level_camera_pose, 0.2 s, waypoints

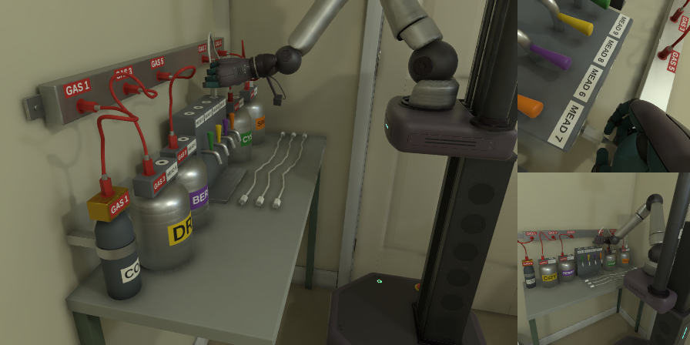R -140 230 1133, -70 29 66, -69 0 -73, 10, tips 16 30 106, 17 66 108, 6 43 71, -10 41 63, -22 40 56. Base. Camera 508, 0 41 91, 100 0 0
R465557533430529566431500427010t500500500i500500500m500500500r500500500l500500500 B500500500

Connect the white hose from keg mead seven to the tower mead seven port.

R465557533431529566431500427011t501499500i500499500m500500503r500499501l500500501
